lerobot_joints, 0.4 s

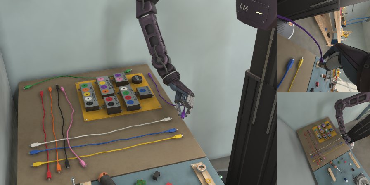R joints 66 44 -130 103 -8 12 -6, 316 -60 96, 43 46 -78, -72 69 0, 1, tips 13 30 104, 13 50 105, 5 38 52, -8 36 47, -18 35 43. Torso joints 850. Base. Camera 953 707 829, -43 -72 -55, -86 52 -1
{"j1.pos": 66.0, "j2.pos": 44.4, "j3.pos": -130.1, "j4.pos": 103.1, "j5.pos": -7.9, "j6.pos": 12.1, "j7.pos": -6.0, "grip.pos": 2, "thumb_x.pos": 13.0, "thumb_y.pos": 30.2, "thumb_z.pos": 104.5, "index_x.pos": 13.2, "index_y.pos": 50.5, "index_z.pos": 105.2, "middle_x.pos": 5.5, "middle_y.pos": 37.8, "middle_z.pos": 52.5, "ring_x.pos": -8.1, "ring_y.pos": 35.8, "ring_z.pos": 46.6, "little_x.pos": -18.4, "little_y.pos": 35.3, "little_z.pos": 42.7, "t1.pos": 850.3, "forward.pos": 0.0, "left.pos": 0.0, "turn_left.pos": 0.0}

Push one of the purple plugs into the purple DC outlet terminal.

{"j1.pos": 64.9, "j2.pos": 52.4, "j3.pos": -128.5, "j4.pos": 109.5, "j5.pos": -2.5, "j6.pos": 1.6, "j7.pos": -0.6, "grip.pos": 0, "thumb_x.pos": 13.7, "thumb_y.pos": 41.9, "thumb_z.pos": 100.6, "index_x.pos": 14.9, "index_y.pos": 39.6, "index_z.pos": 101.6, "middle_x.pos": 5.5, "middle_y.pos": 37.3, "middle_z.pos": 52.9, "ring_x.pos": -8.2, "ring_y.pos": 35.2, "ring_z.pos": 47.2, "little_x.pos": -18.0, "little_y.pos": 34.9, "little_z.pos": 43.0, "t1.pos": 850.4, "forward.pos": -0.1, "left.pos": 0.2, "turn_left.pos": 0.0}
